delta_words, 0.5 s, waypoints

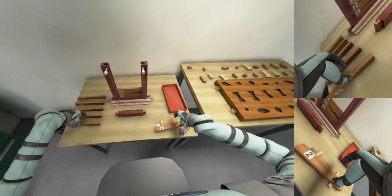R 194 545 243, 0 100 0, -22 0 98, 49, tips 13 8 104, 18 70 105, 4 70 106. L -384 569 250, 2 100 -9, 3 -10 -99, 25, tips 13 -21 105, 19 -59 105, 4 -58 104. Base. Camera 1345, 1 80 60, 100 -2 0

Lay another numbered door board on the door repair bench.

R right 0 tipaway 0 close 1t499500499i500500500m500500500 L right 160 up 67 away 78 tipaway 2 ccw 1 tipleft 1 open 5t499503499i499499500m500498501 B500500500
